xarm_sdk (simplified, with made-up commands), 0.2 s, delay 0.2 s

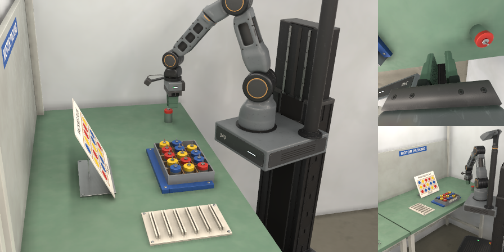R 272 -276 119, 0 0 -100, -32 -95 0, 17. Base. Camera 1177 1202 770, -51 -76 -40, -84 54 3
arm.set_servo_cartesian([271.8, -275.7, 119.3, -179.9, 0.0, -18.4])
arm.set_gripper_position(158)
base.move(0.0, 0.0, 0.0)

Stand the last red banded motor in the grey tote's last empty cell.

arm.set_servo_cartesian([245.9, -354.7, 114.0, -180.3, 0.1, -18.4])
